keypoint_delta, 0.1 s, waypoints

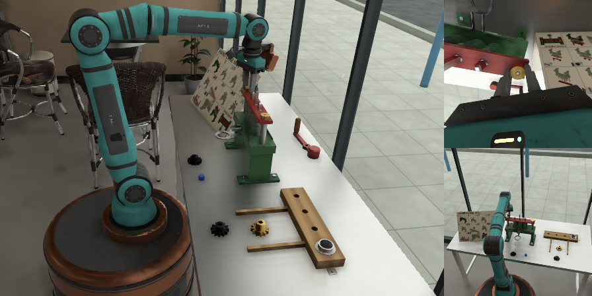R 127 551 1416, 0 100 0, -58 0 82, 28. Base. Camera 810, 2 50 87, 100 -5 0

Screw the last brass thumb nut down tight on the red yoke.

R499499500466501501533501498 B500500500
